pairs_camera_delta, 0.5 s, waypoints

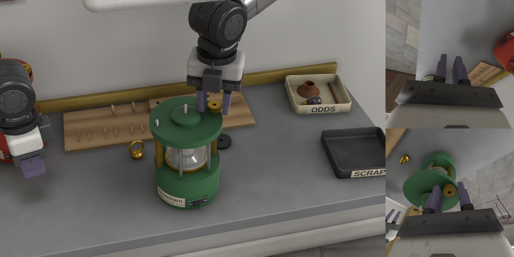R 41 -48 951, 0 76 65, 98 13 -15, 34. L -292 67 929, 1 75 66, -41 -60 69, 16. Base. Camera 786, 0 -76 -65

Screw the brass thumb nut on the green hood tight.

R: position x=+0 y=+0 z=+1 rotation rx=+0.1 ry=-35.3 rz=-30.7 grip=-13 | L: position x=+0 y=+0 z=+0 | base forward=+0 left=+0 turn_left=+0.0
